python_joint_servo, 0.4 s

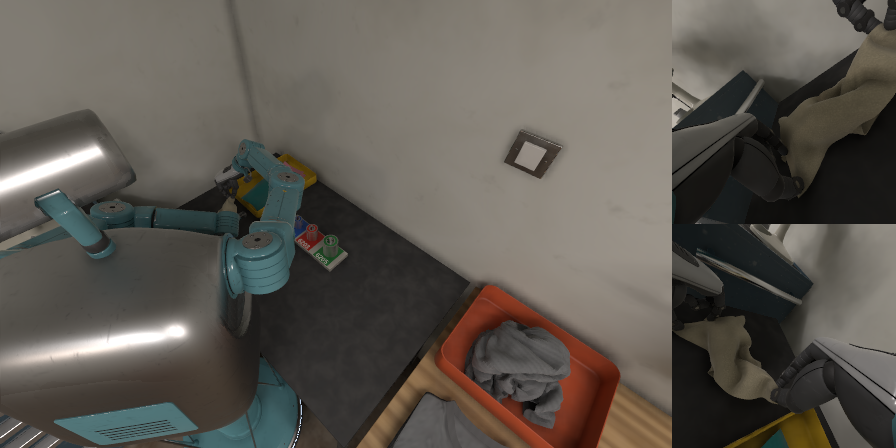R joints 78 14 -75 44 106 -62 -60, 604 -65 80, -4 5 -100, 21 98 5, 0, tips 15 39 124, 17 53 125, 6 44 67. L joints 73 -9 -105 74 48 -117 152, 431 15 20, 8 16 -98, -43 -89 -18, 23, tips 15 -21 124, 16 -74 125, 6 -43 74. Torso joints 305. Base. Camera -279 -326 903, 64 -10 -76, -15 -99 1
right.servo_j([1.361, 0.248, -1.314, 0.762, 1.845, -1.081, -1.050])
right.gripper.move(0.000)
right.move_thumb(0.015, 0.039, 0.124)
right.move_index(0.017, 0.053, 0.125)
right.move_middle(0.006, 0.044, 0.067)
left.servo_j([1.281, -0.165, -1.832, 1.299, 0.844, -2.036, 2.656])
left.gripper.move(0.023)
left.move_thumb(0.015, -0.021, 0.124)
left.move_index(0.016, -0.074, 0.125)
left.move_middle(0.006, -0.043, 0.074)
torso.move(0.305)
base.move(0.000, 0.000, 0.000)

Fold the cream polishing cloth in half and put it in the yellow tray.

right.servo_j([1.360, 0.247, -1.314, 0.760, 1.845, -1.081, -1.052])
right.move_thumb(0.016, 0.041, 0.123)
right.move_index(0.017, 0.051, 0.124)
right.move_middle(0.006, 0.044, 0.066)
left.servo_j([1.292, -0.174, -1.849, 1.294, 0.866, -2.024, 2.668])
left.gripper.move(0.040)
left.move_thumb(0.014, -0.005, 0.125)
left.move_index(0.015, -0.073, 0.125)
